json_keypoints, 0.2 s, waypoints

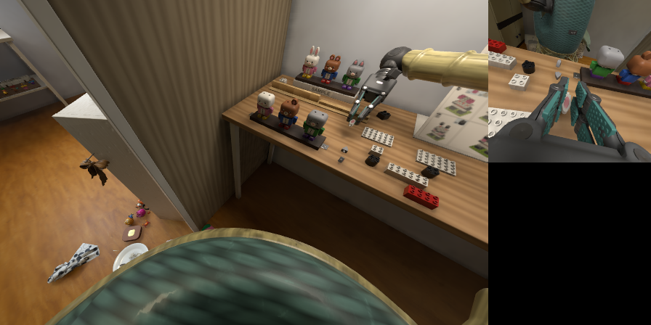R 691 -228 833, -75 42 -51, 48 87 0, 16. Base. Head 15 50. Camera 125 19 1158, 62 17 -77, 26 -97 0
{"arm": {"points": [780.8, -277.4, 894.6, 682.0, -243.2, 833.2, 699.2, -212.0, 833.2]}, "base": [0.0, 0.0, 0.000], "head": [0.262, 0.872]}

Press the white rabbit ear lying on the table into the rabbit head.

{"arm": {"points": [741.7, -172.2, 993.5, 678.0, -151.2, 893.0, 690.7, -127.4, 893.6]}, "head": [0.275, 0.872]}
